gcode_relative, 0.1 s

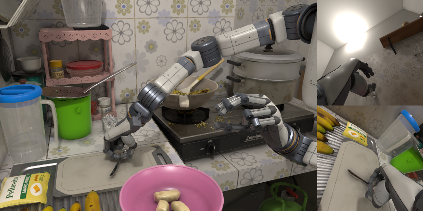R 586 -219 22, -7 -4 -100, 88 -48 -4, 0, tips 18 37 106, 20 52 108, 7 45 64, -10 42 57, -22 41 52. L 427 59 250, 100 -9 -3, -5 -25 -97, 21, tips 15 -29 124, 23 -64 125, 6 -65 125, -10 -40 66, -21 -40 59. Camera 686 485 455, -28 -89 -35, -96 30 0

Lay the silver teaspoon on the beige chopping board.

T1 G91 G1 X0.2 Y-0.2 Z-2.4
